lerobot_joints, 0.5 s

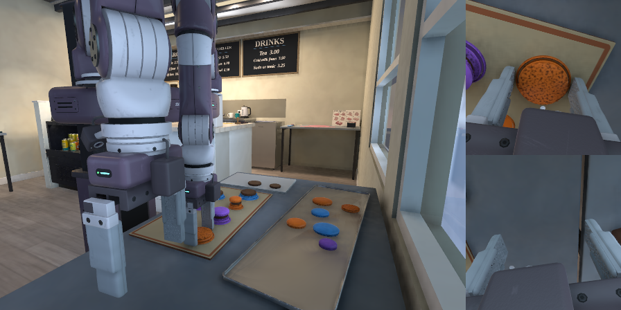R joints 39 39 20 121 -8 -1 -31, 285 -374 121, 1 0 -100, 0 -100 0, 94. L joints -64 61 19 94 -1 6 64, 219 -138 20, 0 0 -100, -1 -100 0, 66. Torso joints 808. Base. Camera 474 -580 285, -36 91 -18, 93 37 0
{"right_j1.pos": 39.4, "right_j2.pos": 39.4, "right_j3.pos": 19.7, "right_j4.pos": 121.3, "right_j5.pos": -8.3, "right_j6.pos": -1.0, "right_j7.pos": -31.2, "right_grip.pos": 100, "left_j1.pos": -64.1, "left_j2.pos": 61.2, "left_j3.pos": 19.4, "left_j4.pos": 93.9, "left_j5.pos": -0.5, "left_j6.pos": 5.5, "left_j7.pos": 64.3, "left_grip.pos": 70, "t1.pos": 808.2, "forward.pos": 0.0, "left.pos": 0.0, "turn_left.pos": 0.0}

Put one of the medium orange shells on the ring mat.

{"right_j1.pos": 39.4, "right_j2.pos": 39.6, "right_j3.pos": 19.3, "right_j4.pos": 121.6, "right_j5.pos": -8.6, "right_j6.pos": -1.1, "right_j7.pos": -31.0, "right_grip.pos": 100, "left_j1.pos": -63.7, "left_j2.pos": 56.8, "left_j3.pos": 19.3, "left_j4.pos": 97.3, "left_j5.pos": 0.2, "left_j6.pos": 6.6, "left_j7.pos": 63.2, "left_grip.pos": 70, "t1.pos": 808.2, "forward.pos": 0.0, "left.pos": 0.0, "turn_left.pos": 0.0}
